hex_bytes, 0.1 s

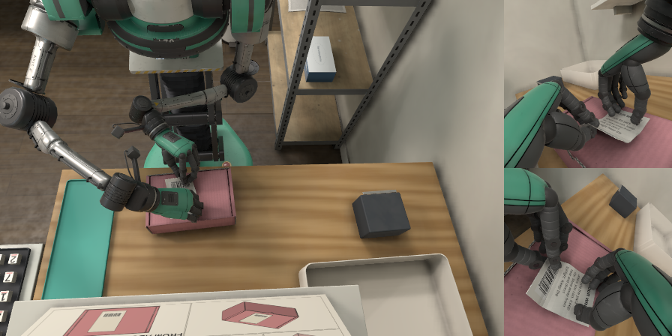R -140 826 275, 1 100 4, 99 -1 11, 31, tips 15 24 124, 21 70 125, 4 69 125, -13 70 122, -28 73 109. L -142 811 347, 22 74 -63, -83 48 29, 0, tips 14 -42 123, 22 -48 125, 4 -56 125, -13 -48 121, -27 -51 110. Base. Camera 1696, 5 90 43, 100 -5 0

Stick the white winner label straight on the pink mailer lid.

800800800800800800AB98008008008008008008008008008008008008008008007F97F38007F67FA801FFF8008008008008008008008008007FF7E48018007F2800800800800
